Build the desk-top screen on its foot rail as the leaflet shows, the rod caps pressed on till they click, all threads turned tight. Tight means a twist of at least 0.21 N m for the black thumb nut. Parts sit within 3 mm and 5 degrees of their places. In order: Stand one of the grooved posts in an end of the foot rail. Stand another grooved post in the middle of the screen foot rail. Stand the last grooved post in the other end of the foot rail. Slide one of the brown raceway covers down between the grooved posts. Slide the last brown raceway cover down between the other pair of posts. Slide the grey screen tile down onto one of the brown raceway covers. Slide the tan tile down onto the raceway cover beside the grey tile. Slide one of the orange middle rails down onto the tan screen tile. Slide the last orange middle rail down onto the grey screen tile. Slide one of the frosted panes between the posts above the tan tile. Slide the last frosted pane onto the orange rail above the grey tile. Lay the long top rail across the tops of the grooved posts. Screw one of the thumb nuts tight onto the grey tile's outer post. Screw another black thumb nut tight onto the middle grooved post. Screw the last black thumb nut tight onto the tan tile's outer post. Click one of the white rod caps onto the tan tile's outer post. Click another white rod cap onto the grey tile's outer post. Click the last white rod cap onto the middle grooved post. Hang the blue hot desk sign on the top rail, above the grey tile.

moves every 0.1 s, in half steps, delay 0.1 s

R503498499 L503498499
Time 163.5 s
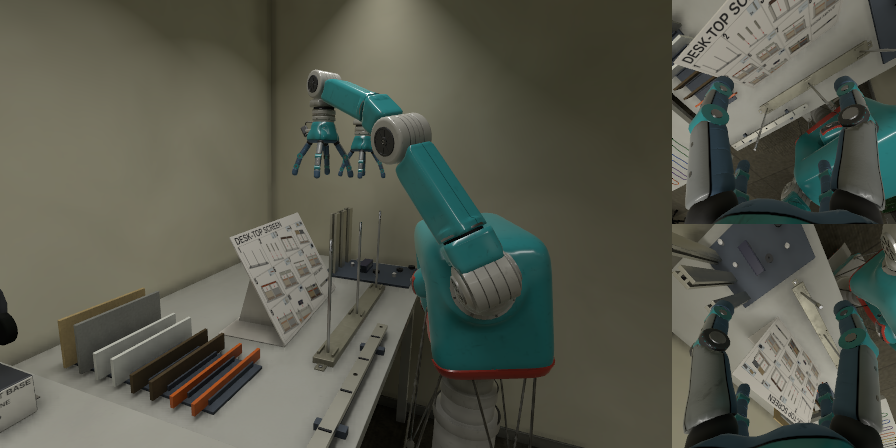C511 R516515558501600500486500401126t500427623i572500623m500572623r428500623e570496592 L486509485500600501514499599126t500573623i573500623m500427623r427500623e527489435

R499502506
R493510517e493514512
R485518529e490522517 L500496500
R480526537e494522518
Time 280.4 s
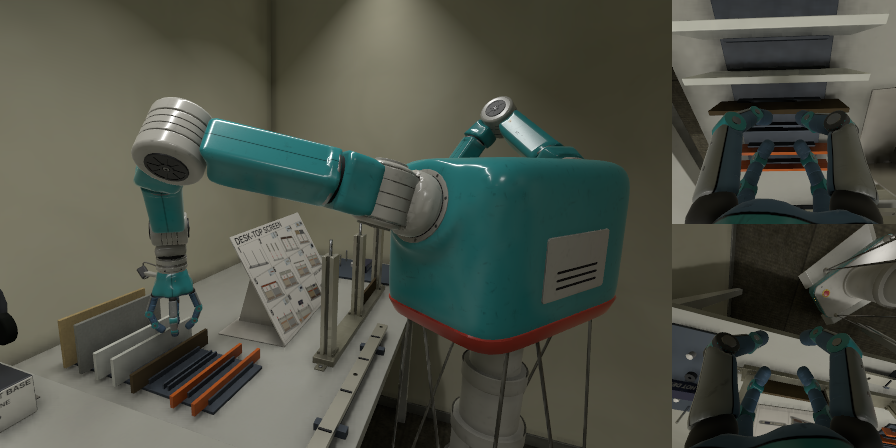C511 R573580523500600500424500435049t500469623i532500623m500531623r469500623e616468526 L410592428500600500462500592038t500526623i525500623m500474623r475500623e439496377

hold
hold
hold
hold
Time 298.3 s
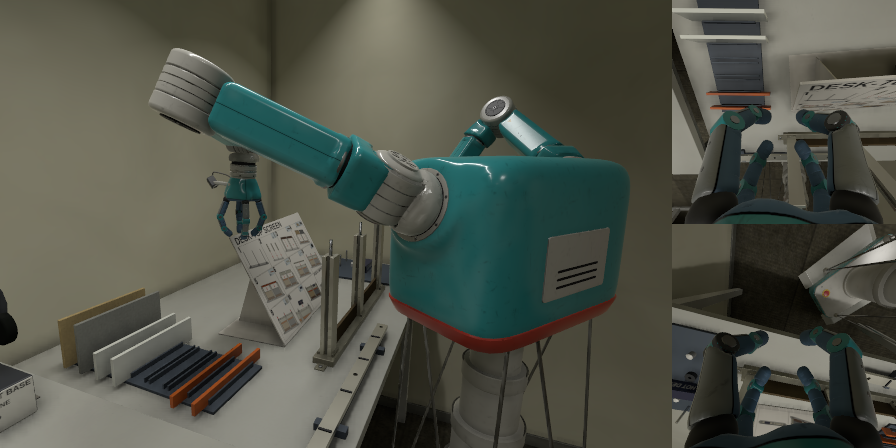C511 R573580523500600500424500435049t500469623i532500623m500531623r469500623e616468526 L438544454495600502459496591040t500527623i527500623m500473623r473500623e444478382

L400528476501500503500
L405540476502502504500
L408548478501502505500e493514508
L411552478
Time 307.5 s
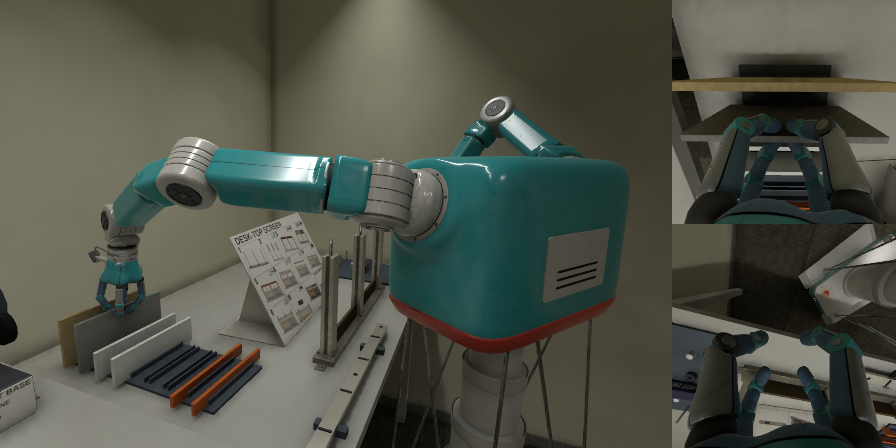C511 R573580523500600500424500435049t500469623i532500623m500531623r469500623e616468526 L374588440487599505460491591011t500513622i513500621m500488622r488500621e436508399

Li479500486r521500486
L500498500t500485491i481500488m500522485r520500487
Lt500486492i482500489m500521487r519500488
Lt500487492
L500496500i483500490m500520487r518500489
L502484501t500487493m500519488
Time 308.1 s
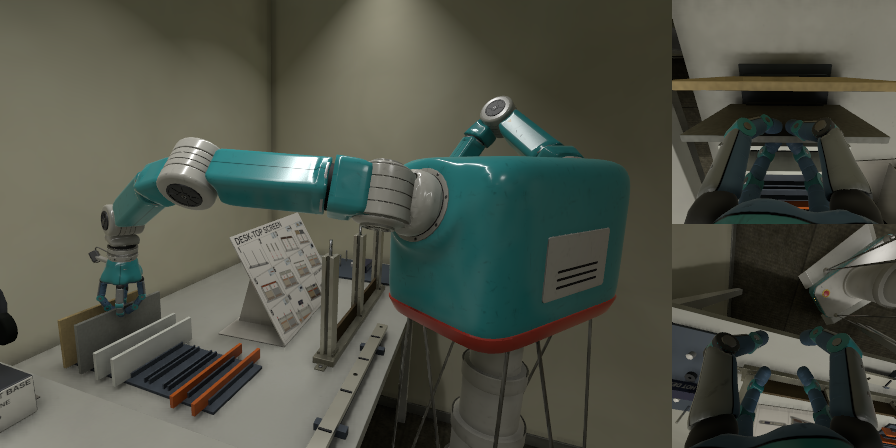C511 R573580523500600500424500435049t500469623i532500623m500531623r469500623e616468526 L374588440488599504460491591010t500512622i512500621m500488622r488500621e436508399

L505470503t500488493i484500491r517500490
L513458505
L524450510500500500500
L542438520i485499491r516499490
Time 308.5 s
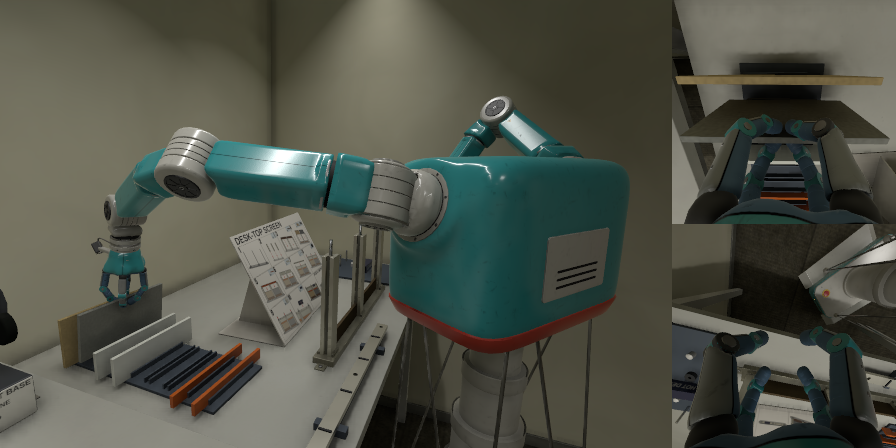C511 R573580523500600500424500435049t500469623i532500623m500531623r469500623e616468526 L376582442487599505460491591009t500511622i512500621m500489621r488500621e436504398

L554424530t500489494i486499492m500518489r515499491
L561418534499500497500i486499492r515499491e512446484
L564418533e514448488
L564418533
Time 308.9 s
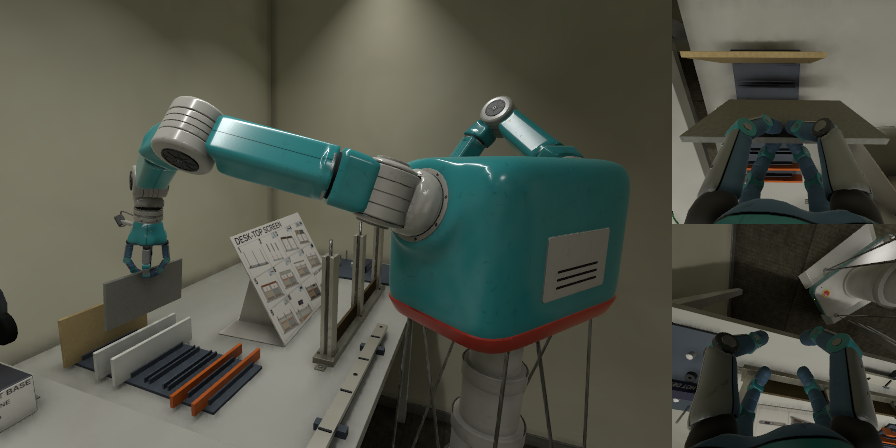C511 R573580523500600500424500435049t500469623i532500623m500531623r469500623e616468526 L388566448488599504460491591009t500511622i512500621m500489621r488500621e438493393

L564416533t500490494i487499493m500517490r514499492
L564416533499498497500i487499493r514499492
L563418535i487499493r514499492
L563418535i487499493r514499492
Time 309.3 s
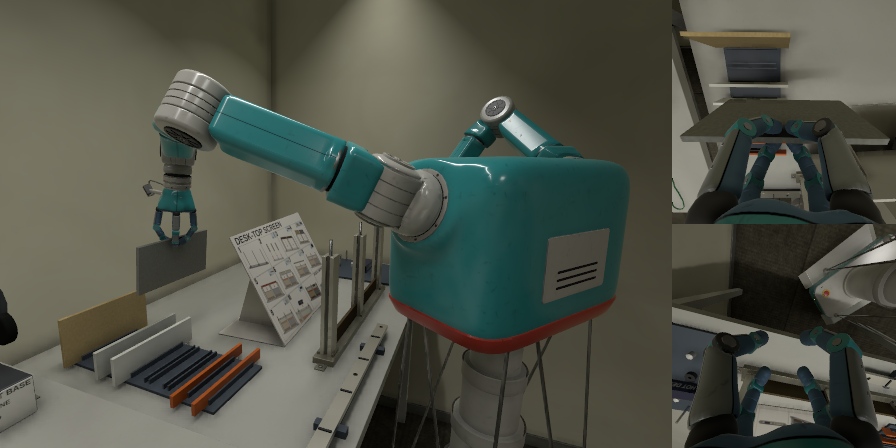C511 R573580523500600500424500435049t500469623i532500623m500531623r469500623e616468526 L404546457489599504459492591009t500511622i512500621m500489621r488500621e442482391

L564416533499500497500
L566418534i488499493r514499492e517462519
L568422538i488499493r514499492
L573432541498500499500i488499493m500517489r514499492
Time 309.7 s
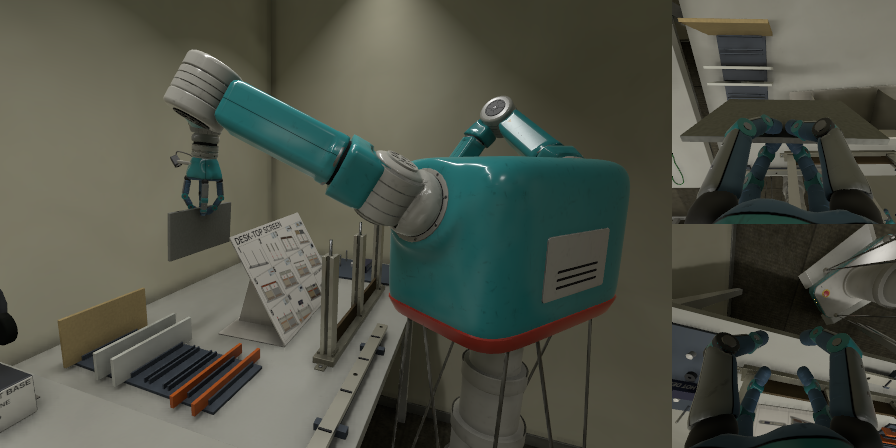C511 R573580523500600500424500435049t500469623i532500623m500531623r469500623e616468526 L417531464490599504459493591009t500511622i512500621m500489621r488500621e444476393

L581446543498500496500i487499493r514499491
L586464546i487499493r514499491
L593480548499500497500i487499493r514499491
L594488549i487499493r514499492e524476546
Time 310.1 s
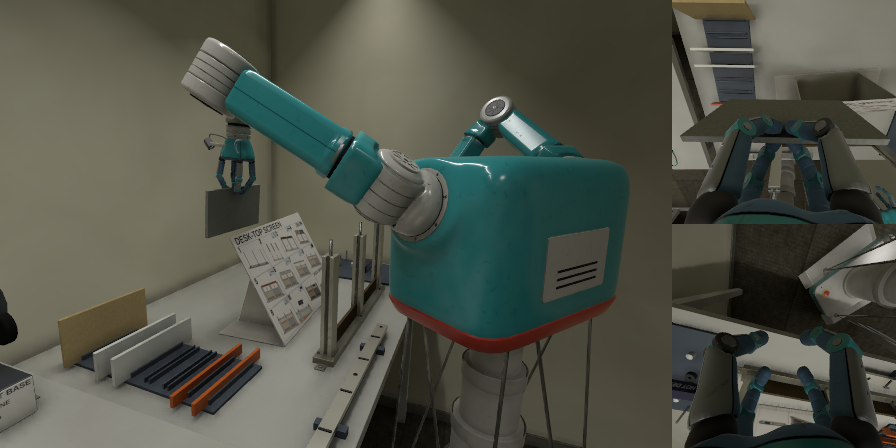C511 R573580523500600500424500435049t500469623i532500623m500531623r469500623e615468526 L435521474492600503459494591009t500511622i512500621m500489621r488500621e448470400

L595490551499500497500i487498493m500518488r515499491
L595490551i487498493r515498491
L594490549499498497500i487498493r515498491
L594490549i487498493r515498491
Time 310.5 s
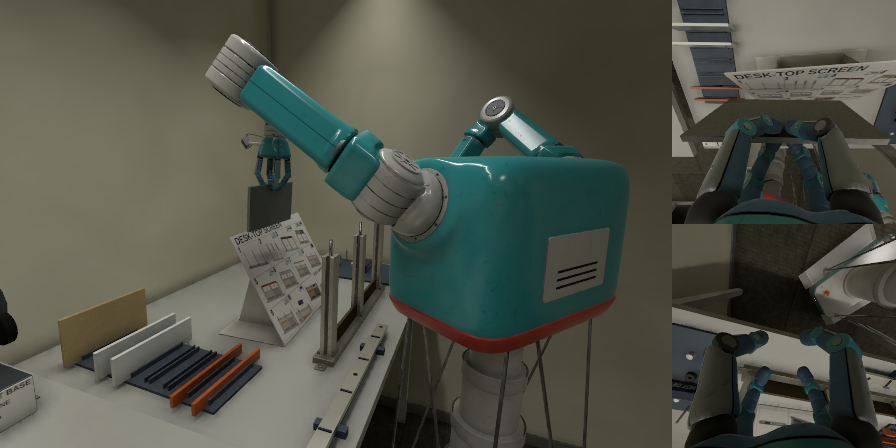C511 R573580524500600500424500435049t500469623i532500623m500531623r469500623e616468526 L456520486494600502459496591009t500511622i512500621m500489621r488500621e454465411

L593490550499500497500i487498493r515498491e540484558
L593490550499500497500i487498493r515498491e546484560
L594488549i487498493r515498491e549490559
L596490550500500496500i487498493r515498491e550496560
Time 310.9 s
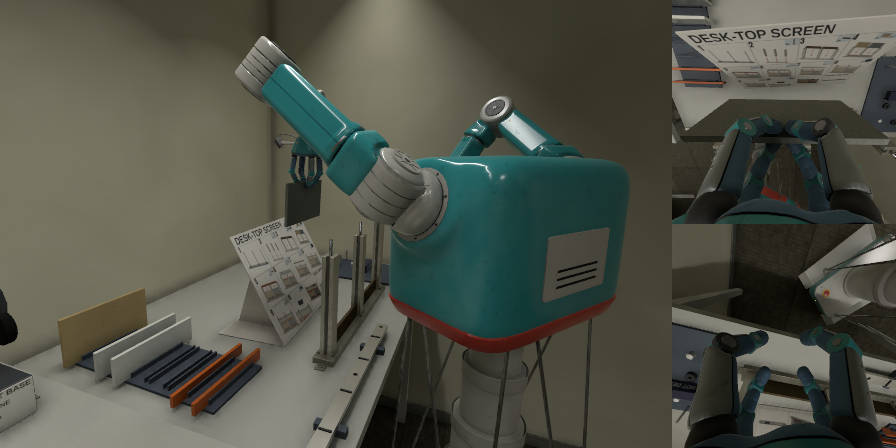C511 R573580524500600500424500435049t500469623i532500623m500531623r469500623e615468526 L476518497495600501458498591009t500511622i512500621m500489621r488500621e462462424

L594490549i487498493r515498491
L593490550i487498493r515498491
L594490549499500497500i487498493r515498491
L594490549i487498493r515498491
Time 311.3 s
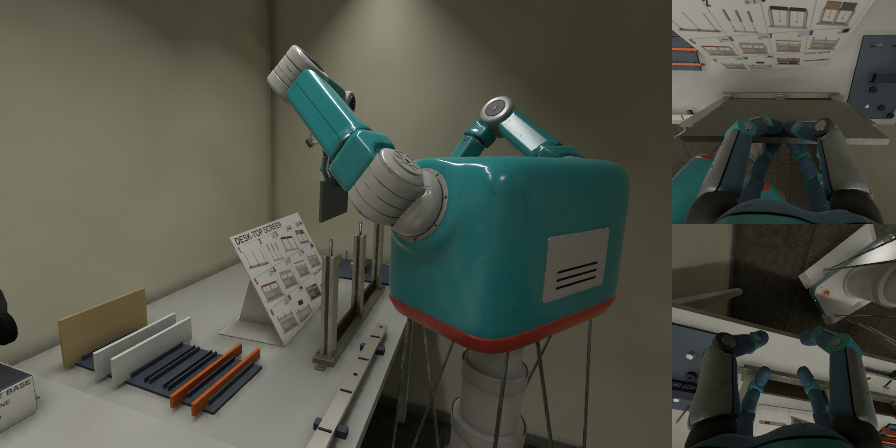C511 R573580523500600500424500435049t500469623i532500623m500531623r469500623e616468526 L500517510498600500458499591009t500511622i512500621m500489621r488500621e478462441

L590492548i487498493r515498491
L574494539501498498500i487498493r515498491
L557496529i487498493r515498491
L542496520i487498493r515498491
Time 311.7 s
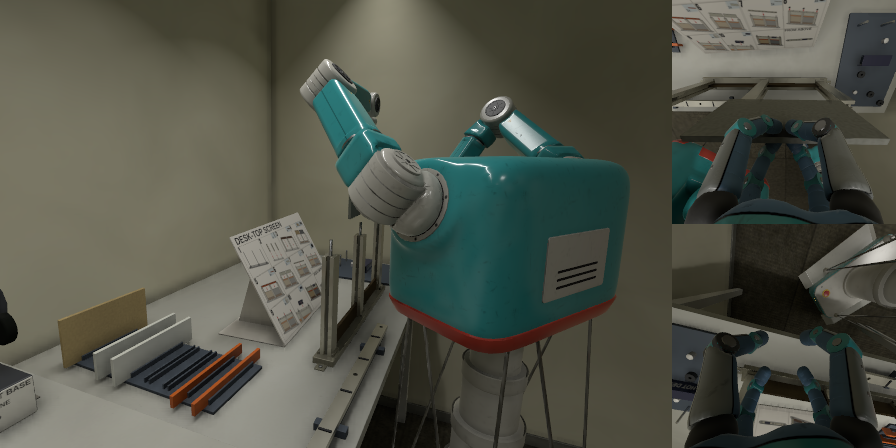C511 R573580524500600500424500435049t500469623i532500623m500531623r469500623e616468526 L515516518499600500457500590009t500511622i512500621m500489621r488500621e489465450

L531496514i487498493r515498491
L523498512i487498493r515498491
L517500507499500497500i487498493r515498491
Li487498493r515498491
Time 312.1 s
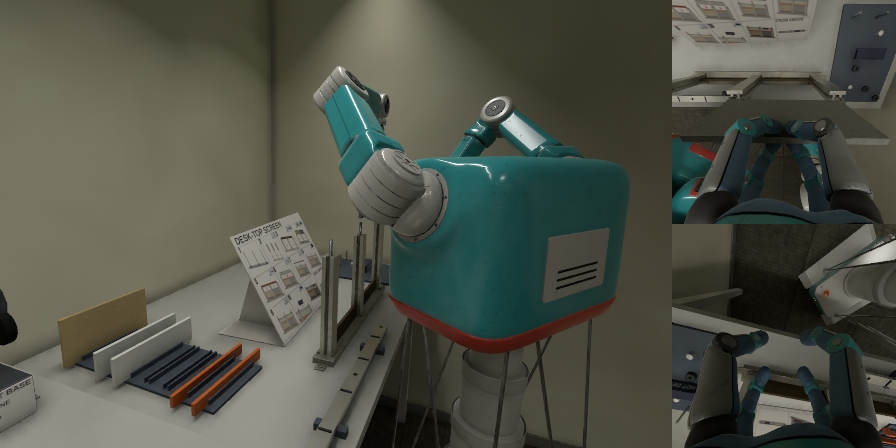C511 R573580523500600500424500435049t500469623i532500623m500531623r469500623e616468526 L522516522499600500457500590009t500511622i512500621m500489621r488500621e496467454

L503498499500500500500i487498493r515498491
Li487498493r514498491
Li488497493m501519487r514498491
Li488497493r515497491
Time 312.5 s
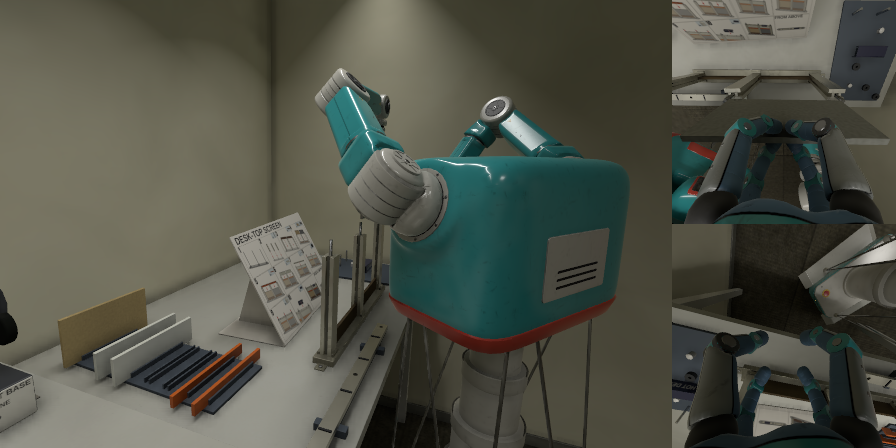C511 R573580523500600500424500435049t500469623i532500623m500531623r469500623e616468526 L522516522500600499457500590009t500511622i512500621m500489621r488500621e497468455

Li487497493r515497491
Li487497493r515497491
Li487497493m501519487r515497491
Li487497493m501519487r515497491
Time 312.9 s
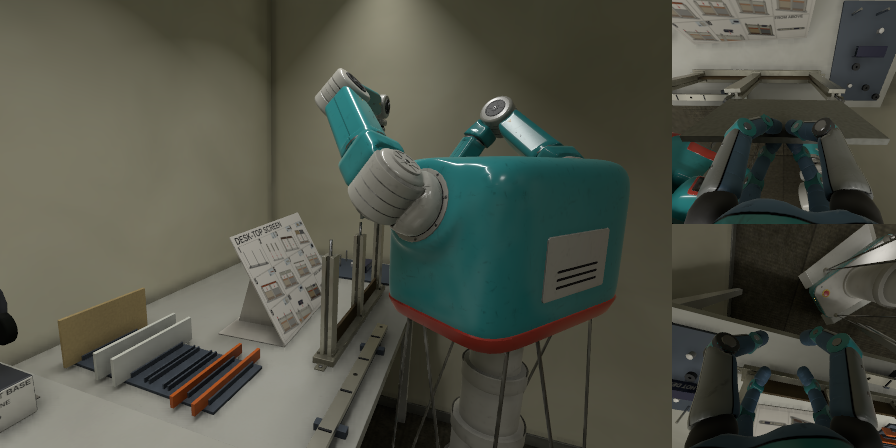C511 R573580524500600500424500435049t500469623i532500623m500531623r469500623e616468526 L522516522500600500457500590009t500511622i512500621m500489621r488500621e497468455

Li487497493m501519487r515497491
Li487497493m501519487r515497491
L501498498i487497493m501519487r515497491
L502508497i487497493m501519487r515497491
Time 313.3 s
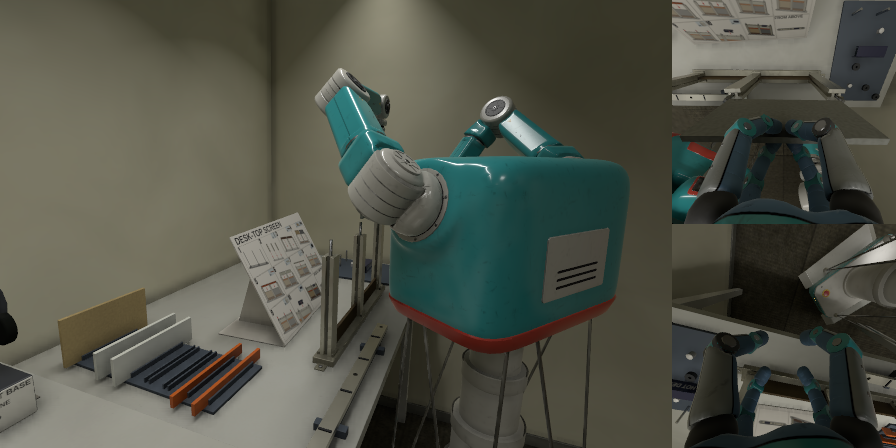C511 R573580524500600500424500435049t500469623i532500623m500531623r469500623e616468526 L522516522500600500457500590009t500511622i512500621m500489621r488500621e497468455

L502518497i487497493m501519487r515497491
L502524497501500503500i487497494m501519487r515497491
L502526497i487497494m501519487r515497491
L504522498i487497493m501519487r515497491
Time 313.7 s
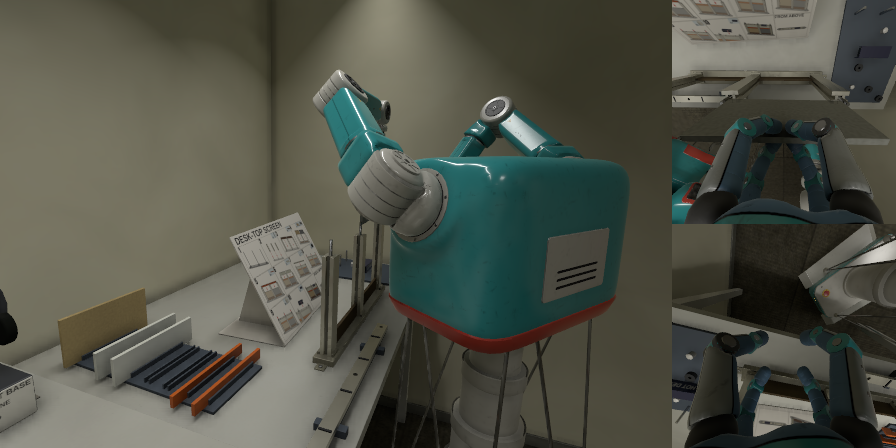C511 R573580524500600500424500435049t500469623i532500623m500531623r469500623e616468526 L522521522499600500457500590009t500511622i512500621m500489621r488500621e496468455

L502514497502498501500i487497493m501519487r514497491
L502508497i488497493m501519487r514497491e502496501
L502504497i488497494m501519487r514497492e504496500
Li488497494m501519487r514497492
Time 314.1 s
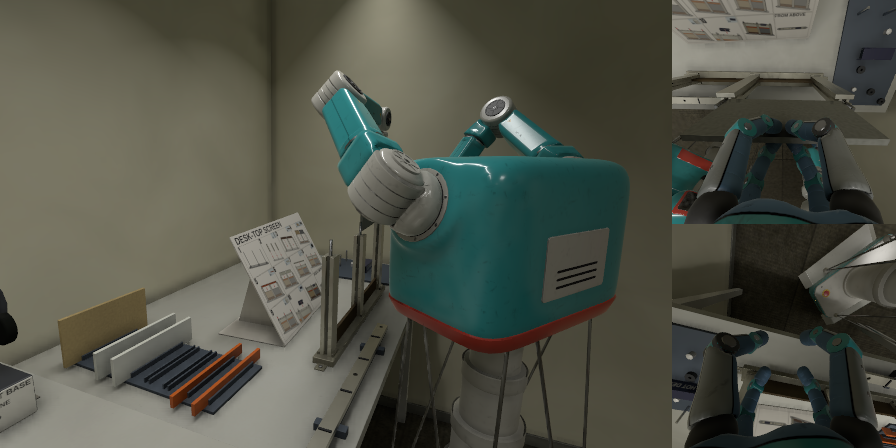C511 R573580523500600500424500435049t500469623i532500623m500531623r469500623e616468526 L522525522498600500456499590009t500511622i512500621m500489621r488500621e495469455

Li488497494m501519487r514497492
Lt500490495i488497494m501519487r514497492
L501496498i488497494m501519487r514497492
Li488497494m501519487r513497492
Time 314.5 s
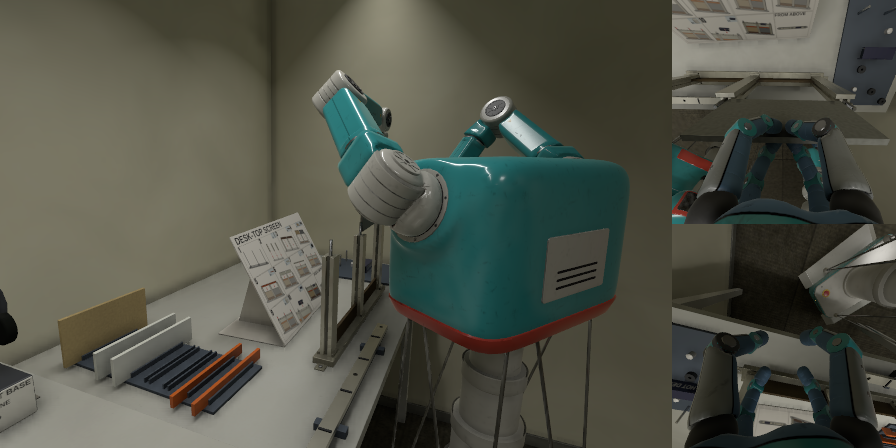C511 R573580524500600500424500435049t500469623i532500623m500531623r469500623e616468526 L522525522498600500456499590009t500512622i512500621m500489621r488500621e496469455

Lt500491495i489497494m501518488r513497493
Li489497495m501517489r512497493
Li490497495m501517489r512497493
Lt500492495i490497495m501516489r512497493
Lt500492496i490497495m501517489r511497494
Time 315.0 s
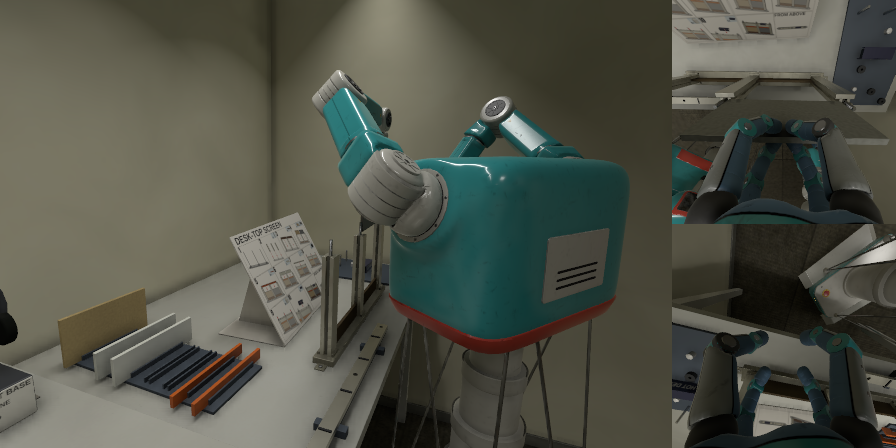C511 R573580524500600500424500435049t500469623i532500623m500531623r469500623e616468526 L523525522498600500457499590009t500512622i512500621m500489621r488500621e496469455

Li490497495m501517489r511497494
Lt500491495i489497494m501518488r512497493
L503500499i489497494m501518488r512497493
L503502499501498503500i490497494m501517488r512497493
L501504498i490497494m501518488r512497493
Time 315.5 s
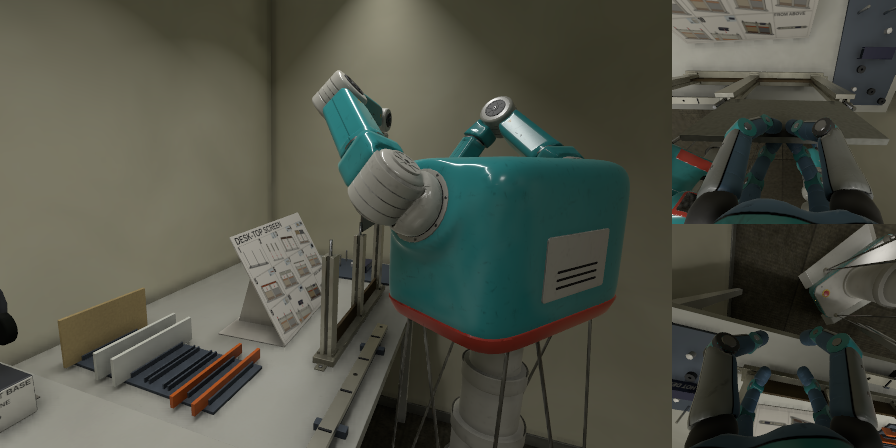C511 R573580523500600500424500435049t500469623i532500623m500531623r469500623e616468526 L523526522498600500456499590009t500512622i512500621m500489621r488500621e496469455

L501506498i489497494m501518488r512497493
L501508498i488497494m501519487r513497492
L501508498t500490495i488497494m501519487r514497492
L502506497i488497494m501519487r514497492
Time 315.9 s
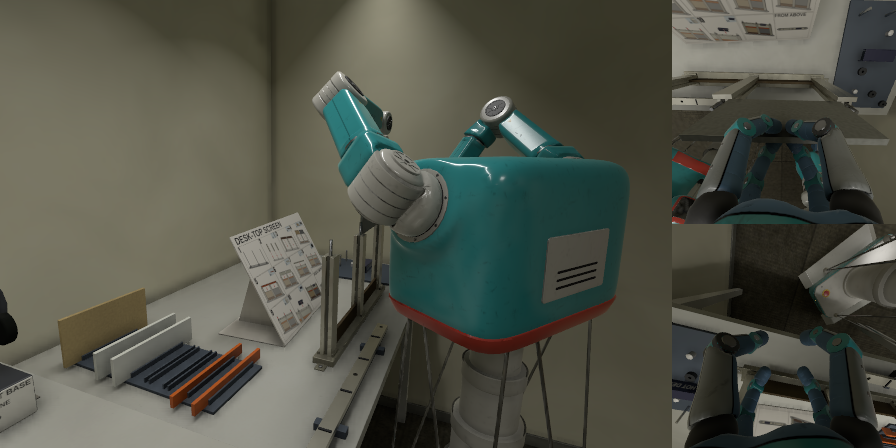C511 R573580524500600500424500435049t500469623i532500623m500531623r469500623e616468526 L523528522497600501456498590009t500512622i512500621m500489621r488500621e496469455

L502506497i487497494m501519487r514497492
Li488497494m501519487r513497492
Li488497494m501518488r513497493
Lt500491495i489497494m501518488r512497493
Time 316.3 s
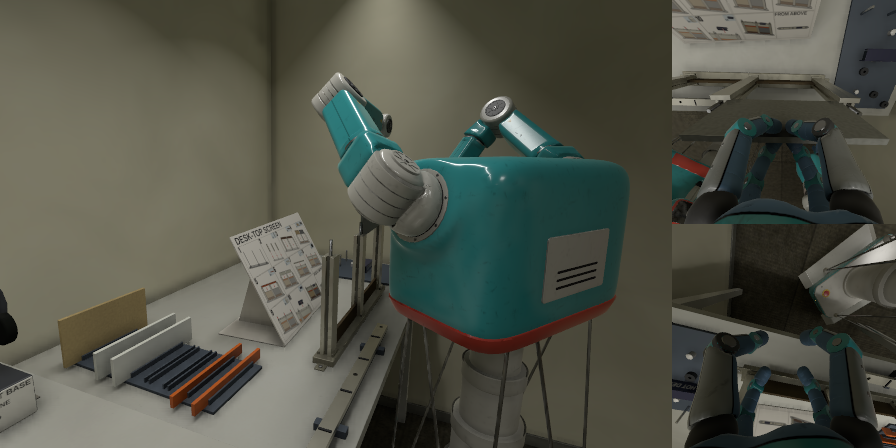C511 R573580524500600500424500435049t500469623i532500623m500531623r469500623e616468526 L523530522497600501456498590009t500512622i512500621m500489621r488500621e495470455

Li489497495m501517489r512497494
L501500498t500492496i490497495m501517489r511497494
L501516498i490497495m501516489r511497494
L501536498i490497496m501516490r511497494
L501558498i491497496m501516490r510497494
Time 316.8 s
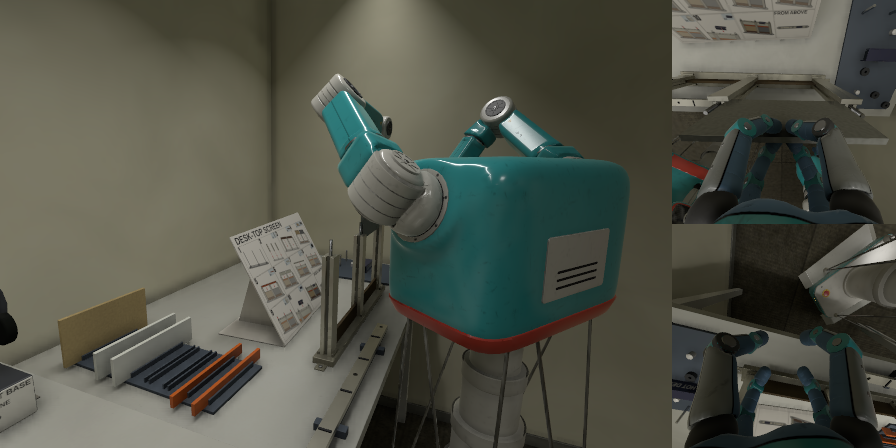C511 R573580523500600500424500435049t500469623i532500623m500531623r469500623e616468526 L523533522497600501456498590009t500512622i512500621m500489621r488500621e495470456

L501574498t500493496i491497496m501516490r510497495
L502586497i491497496m501515490r509497495
L502590497i492497496m501515491r509497495
L501592498i492497496m501515490r509497495
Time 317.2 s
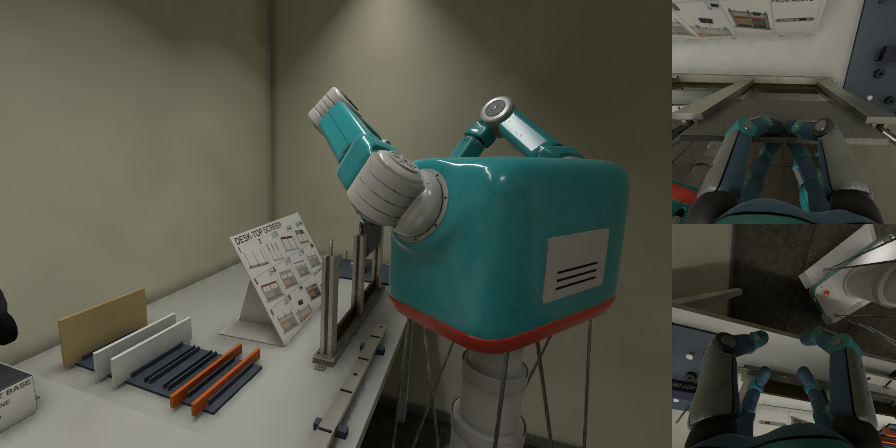C511 R573580524500600500424500435049t500469623i532500623m500531623r469500623e616468526 L523550522497600500456498590009t500512622i512500621m500489621r488500621e493477459

L501590498i491497495m501516489r510497494
L502576497i491497495m501517489r510497494
L502556497t500492496i490497495m501517489r511497494
L501538498t500491495i489497494m502518488r512497493
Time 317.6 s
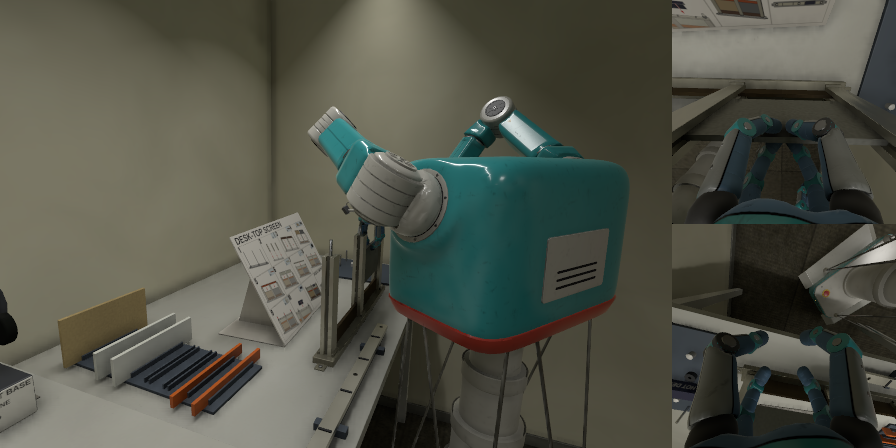C511 R573580524500600500424500435049t500469623i532500623m500531623r469500623e616468526 L523570522497600500456498590009t500512622i512500621m500489621r488500621e493488463

L501526498i488497494m502519487r512497493
L501512498i488497494m502519487r512497493
L501502498i488497494m502519487r512497493
Li488497494m502519487r512497493
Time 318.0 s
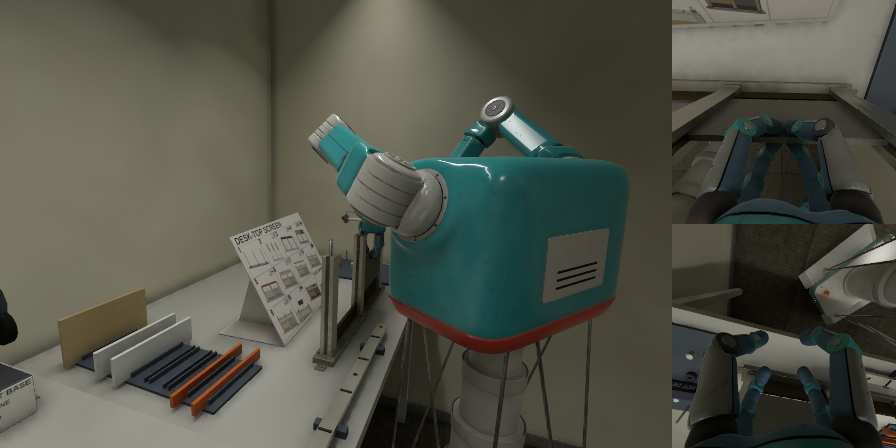C511 R573580524500600500424500435049t500469623i532500623m500531623r469500623e616468526 L523575522497600500456498590009t500512622i512500621m500489621r488500621e493490464

Lt500490495i488497494m502519487r512497493
Li488497494m502519487r512497493
L501500498i488497494m502519487r512497493
L501504498i488497494m502518488r512497493
L501506498t500491495i489497494m502517488r512497493
L501504498i489497494m502517488r511497493
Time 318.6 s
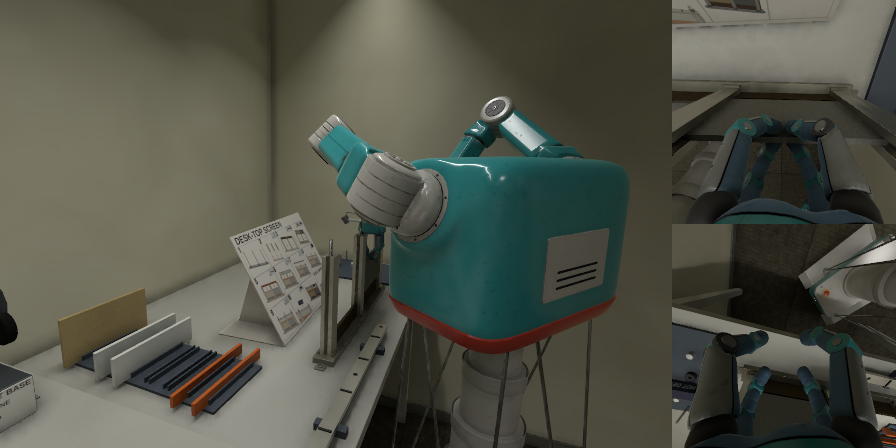C511 R573580524500600500424500435049t500469623i532500623m500531623r469500623e616468526 L523575522497600500456498590009t500512622i512500621m500489621r488500621e493491464

L501504498i489497495m502517489r511497494
L501506498i489497495m502518488r511497494
L501496498i488497494m502519487r512497493
Li488497494m502519487r512497493
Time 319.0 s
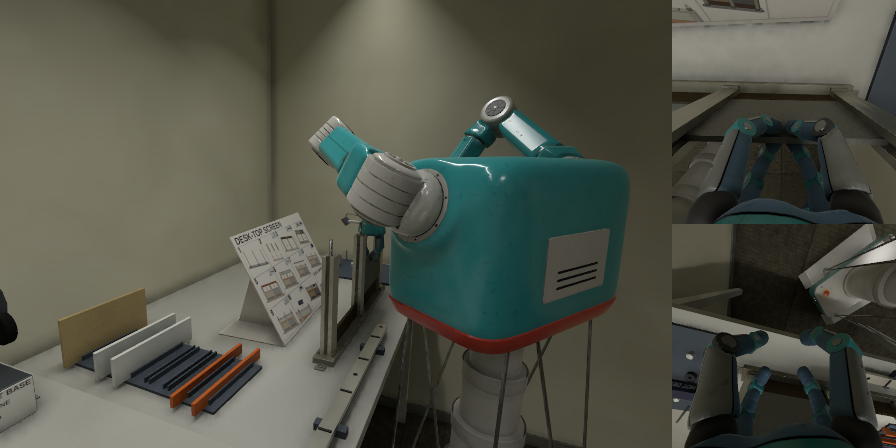C511 R573580523500600500424500435049t500469623i532500623m500531623r469500623e616468526 L523576522497600501456498590009t500512622i512500621m500489621r488500621e493492464

Li488497494m502519487r512497493
Li488497494m502518488r512497493
Li488497494m502519487r512497493
Li488497494m502519487r512497493
Lt500494497i492498496m501513492r508498496
Lt500499499i498499499m500503498r502499499
Lt500501500i501500500m500499500r499500500
Lt500502500i502500500m500498500r498500500
L501498498t500503500i503500500m500497500r497500500
Lt500504500i504500500m500497500r496500500
Li504500500m500497500
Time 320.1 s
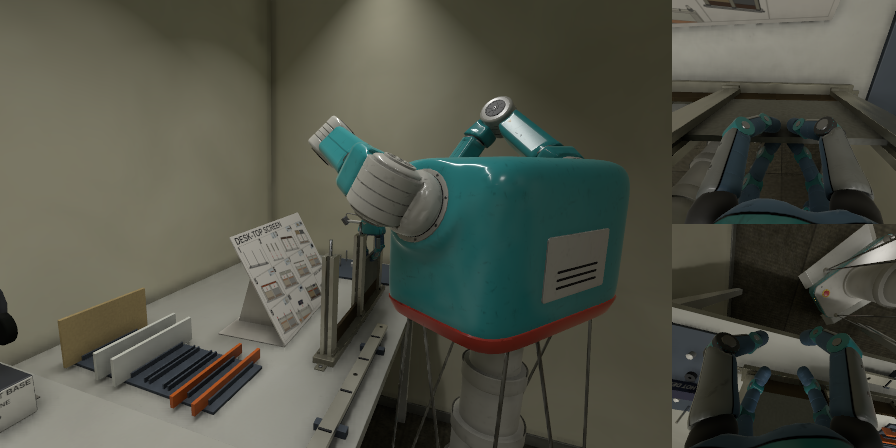C511 R573580524500600500424500435049t500469623i532500623m500531623r469500623e616468526 L523576522497600501456498590014t500514622i514500621m500486621r486500621e493491464

Lr498500500
Lt500502500m500498500
Lt500502501i501500501m500497501r498500501
Lt500503501i502500502r497500502
Lm500497502
Lr498500501
L501490498t500506500i506500500m500493500r493500500
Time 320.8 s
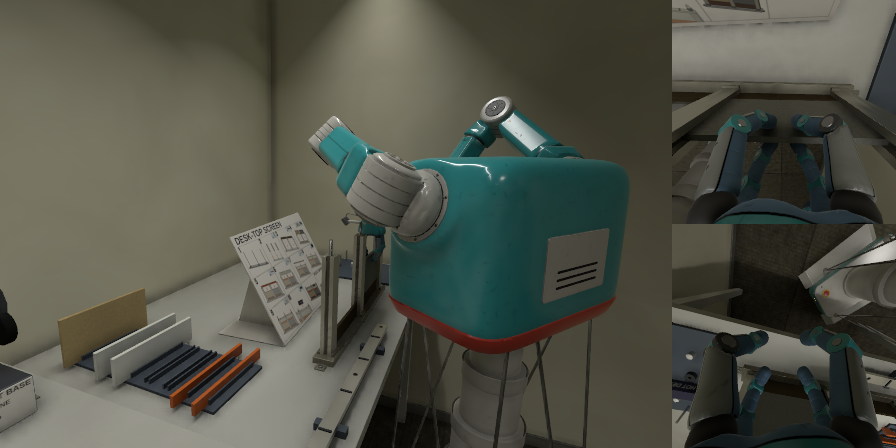C511 R573580524500600500424500435049t500469623i532500623m500531623r469500623e616468526 L523576522497600500456498590026t500520623i520500623m500481623r481500623e493491464

L501468498t500508500i509500500m500491500r491500500
L497444498i508500500
L485422491t500504500
L471410483
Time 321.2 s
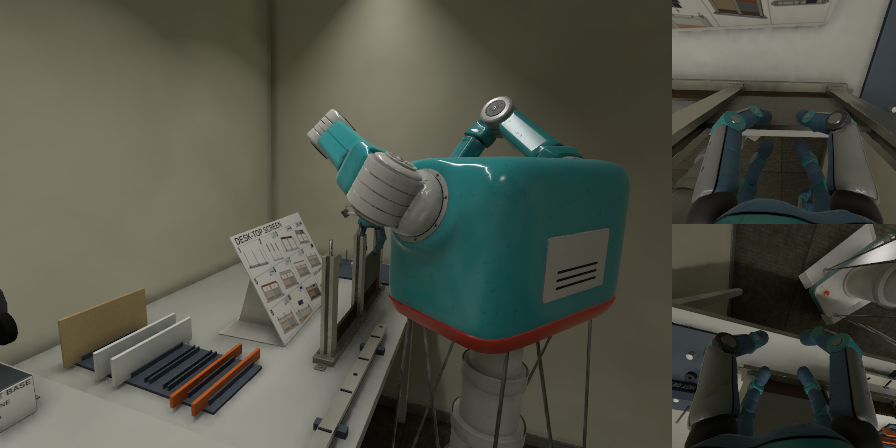C511 R573580524500600500424500435049t500469623i532500623m500531623r469500623e616468526 L522568521497600501456498590041t500528623i527500623m500473623r473500623e492488463

L456408476501502503500
L444414469
L431432464501500503500
L419452457501500505500
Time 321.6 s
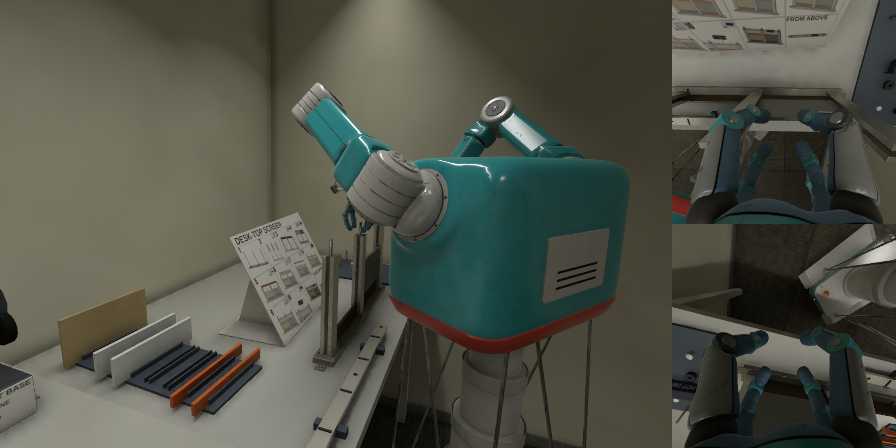C511 R573580524500600500424500435049t500469623i532500623m500531623r469500623e616468526 L511549516496600502456497590043t500529623i529500623m500472623r472500623e485475455

L411474454
L407488452501502505500
L405496449e447484441
L405494449501500505500
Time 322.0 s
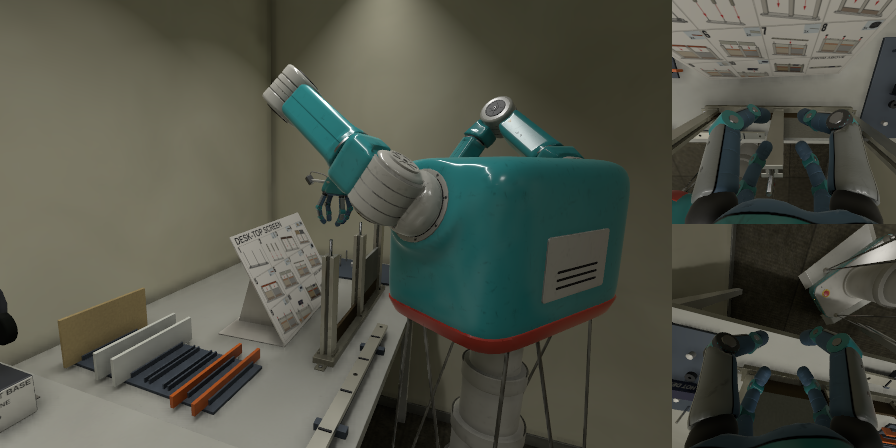C511 R573580524500600500424500435049t500469623i532500623m500531623r469500623e616468526 L491545506492600503457494590043t500529623i529500623m500472623r472500623e471469442

L407492450501500505500
L406492451501502505500
L404494450501502505500
L406494451501500505500
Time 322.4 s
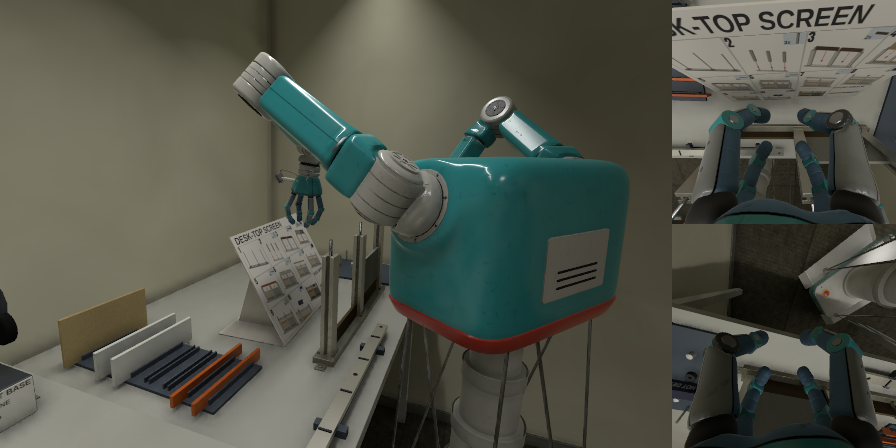C511 R573580524500600500424500435049t500469623i532500623m500531623r469500623e616468526 L467544494488599505458491590043t500529623i529500623m500472623r472500623e458468424

L407494450501500505500
L407494450501500505500
L406492451501500505500e475508441
L404492450501502505500e478508443
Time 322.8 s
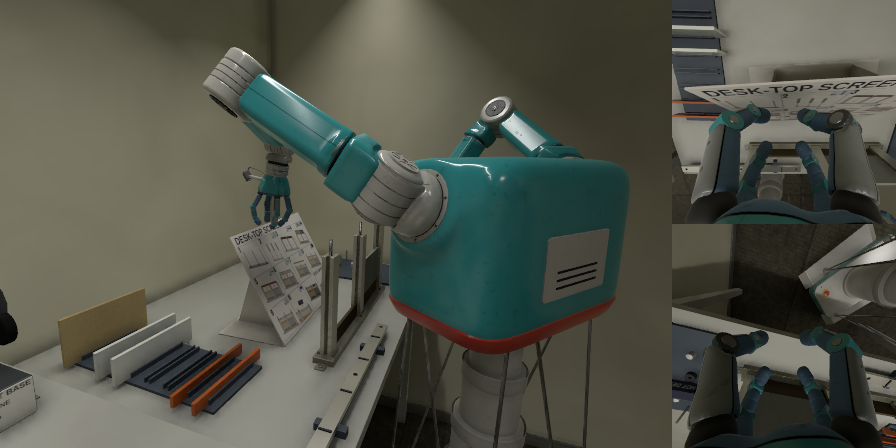C511 R573580523500600500424500435049t500469623i532500623m500531623r469500623e616468526 L448543484485599506459488590043t500529623i529500623m500472623r472500623e452470414

L406492451e479512446
L406496451501500505500
L406502451501500505500
L408510451501502505500
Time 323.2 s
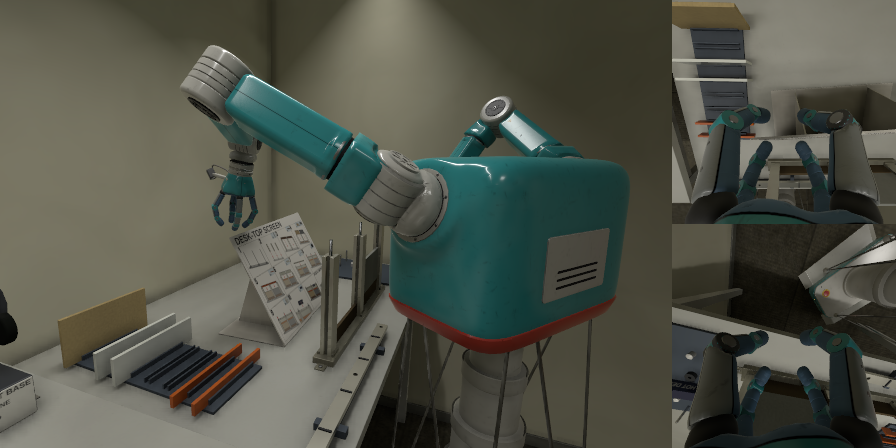C511 R573580523500600500424500435049t500469623i532500623m500531623r469500623e616468526 L427543474481598507460486591043t500529623i529500623m500472623r472500623e447472402

L410524452501502505500
L414538454501500505500
L416546457502500504500
L416550457502500504500
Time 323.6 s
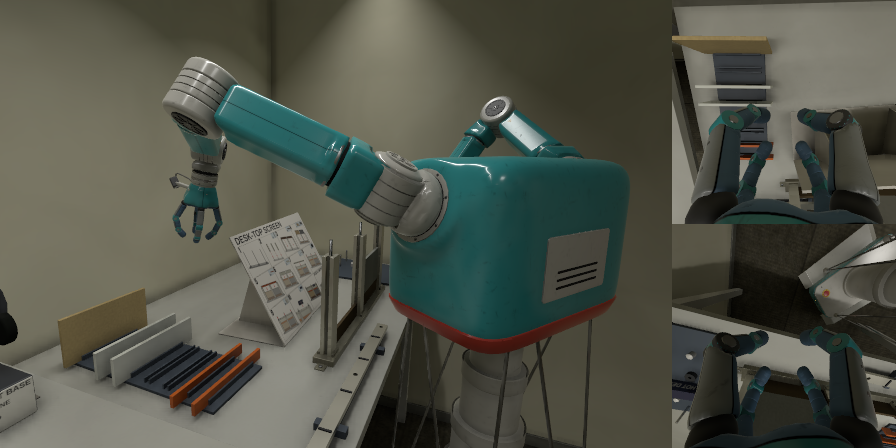C511 R573580523500600500424500435049t500469623i532500623m500531623r469500623e616468526 L407550463478597508461484591044t500529623i529500623m500472623r472500623e443479394

L417550456501500505500
L420550455501502505500
L419550457501502505500
L420550458502500504500
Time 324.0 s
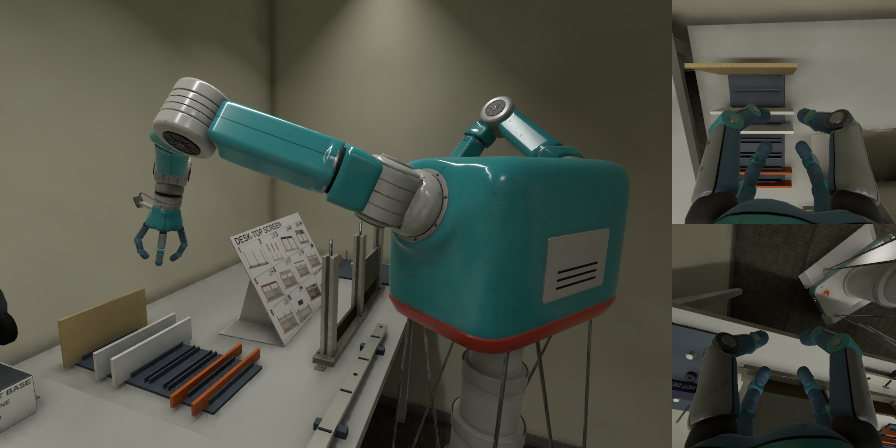C511 R573580523500600500424500435049t500469623i532500623m500531623r469500623e616468526 L388561454475596509462482591044t500529623i529500623m500472623r472500623e440486392

L427546462502500504500
L437538465502500504500
L449530472502500504500
L461522479
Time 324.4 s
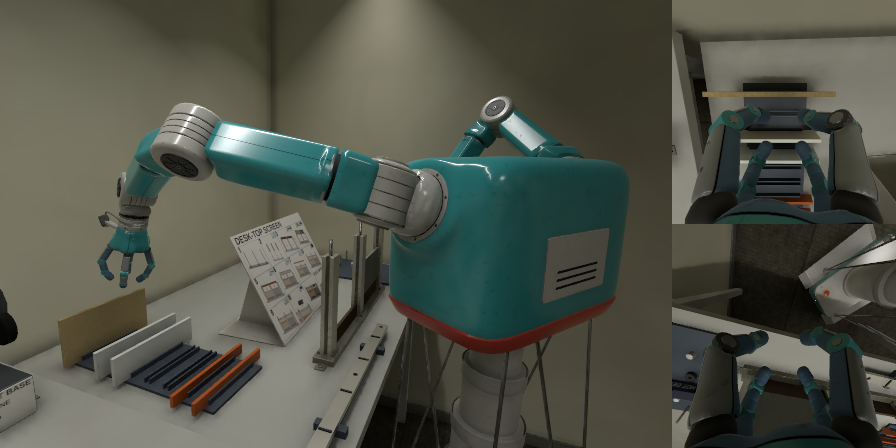C511 R573580523500600500424500435049t500469623i532500623m500531623r469500623e616468526 L373571446473596511463480591044t500529623i529500623m500472623r472500623e438495394

L472516484501500503500
L483510490
L491502495
hold
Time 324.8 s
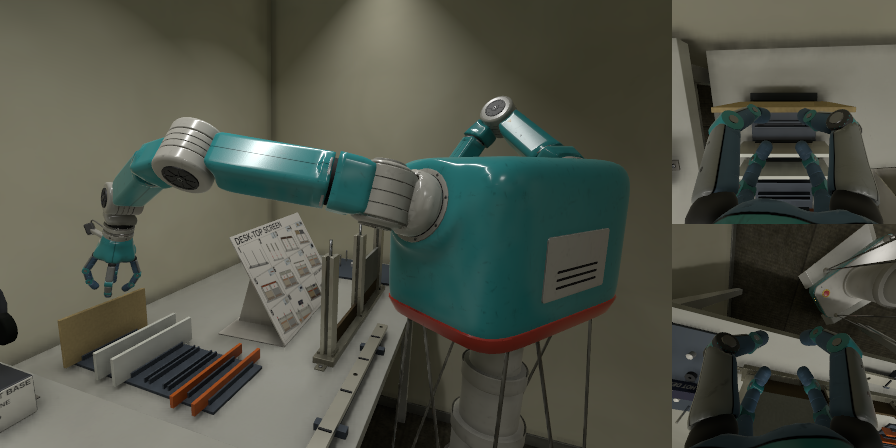C511 R573580523500600500424500435049t500469623i532500623m500531623r469500623e616468526 L367575443472595511463479591044t500529623i529500623m500472623r472500623e437500395

hold
L501498498
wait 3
L496516500
L489536503
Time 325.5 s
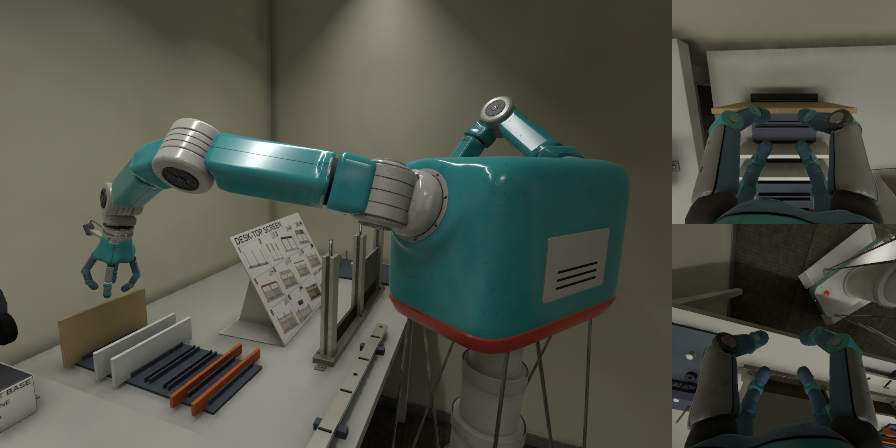C511 R573580523500600500424500435049t500469623i532500623m500531623r469500623e616468526 L367576443472595511463478590044t500529623i529500623m500472623r472500623e437501396

L488544505499500502500
L491538504
L492530502
L495524501
